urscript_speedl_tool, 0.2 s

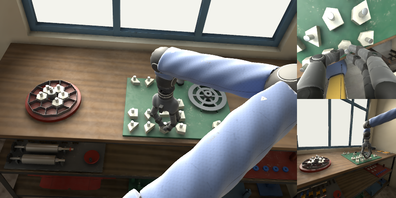R 141 924 687, 10 99 -6, 89 -11 -44, 7, tips 0 -18 177, 15 14 178, -15 10 178. Base. Camera 986, 6 74 67, 100 -7 0

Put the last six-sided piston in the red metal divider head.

speedl(in_tool([-0.004, 0.000, -0.001, 0.00, 0.00, 0.00]), a=5)
rq_move(255)
set_thumb([0.000, 0.025, -0.007])
set_index([0.000, -0.018, -0.001])
set_middle([0.000, -0.011, -0.006])
set_base([0.000, 0.000, 0.00])
